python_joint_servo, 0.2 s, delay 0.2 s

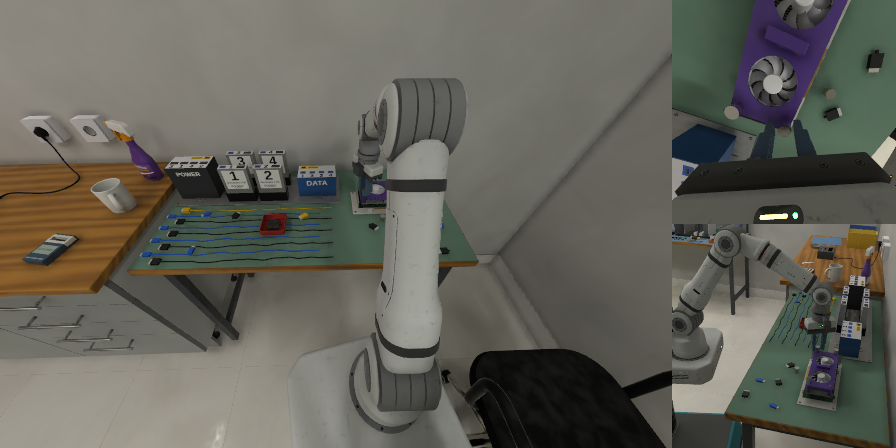R joints 13 27 93 0 60 -117, 602 -124 93, 1 0 -100, -97 -25 0, 26. Torso joints 408. Camera 2 131 590, 67 -17 -72, -24 -97 0
arm.servo_j([0.224, 0.470, 1.623, -0.004, 1.042, -2.042])
arm.gripper.move(0.026)
torso.move(0.408)

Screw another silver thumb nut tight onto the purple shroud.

arm.servo_j([0.225, 0.471, 1.621, 0.001, 1.045, -2.862])
